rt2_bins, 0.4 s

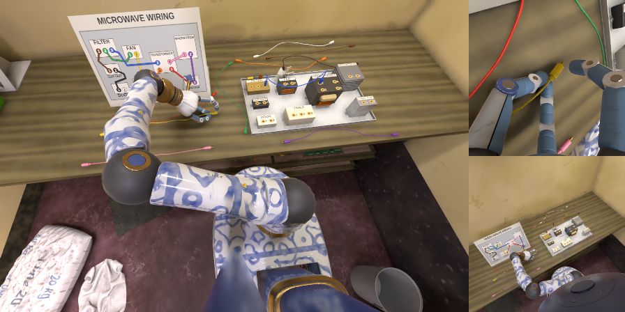R 457 193 867, 11 -59 -80, -77 -56 30, 21, tips 0 -7 146, 35 20 146, -7 3 147. Base. Head -7 66. Camera -1 145 1454, 41 -5 -91, -12 -99 0

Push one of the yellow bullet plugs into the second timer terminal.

0 127 129 128 108 124 128 213 128 125 129 128 128 128 128 129 128 128 128 128 128 128
